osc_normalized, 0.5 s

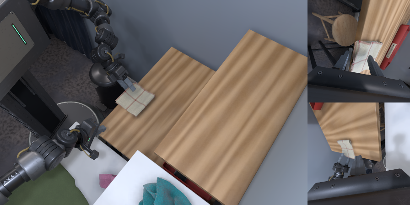R 483 -33 909, 13 66 -74, -14 -73 -67, 0. L 453 225 814, 68 -14 -72, 71 -14 69, 55. Base. Camera 858 -269 1842, -23 41 -88, 90 44 -3

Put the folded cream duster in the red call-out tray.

[0.000, 0.000, 0.000, 0.000, 0.000, 0.000, 1.00, 0.055, -0.009, -0.004, 0.000, 0.000, 0.000, -0.01, 0.000, 0.000, 0.000]
